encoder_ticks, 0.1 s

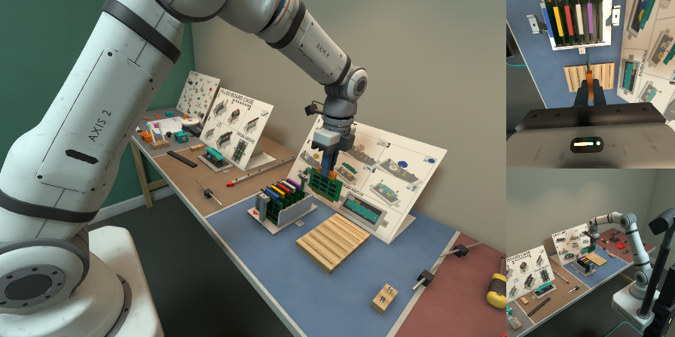R joints 3 31 88 0 60 84, 644 -27 207, 2 0 -100, 100 6 2, 9. Torso joints 484. Base. Camera 171 -338 517, 51 70 -51, 82 -58 3
2078,2400,3048,2046,2733,3005,9,484,0,0,2048

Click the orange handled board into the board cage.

2003,2435,2989,2050,2764,3080,0,484,0,0,2048
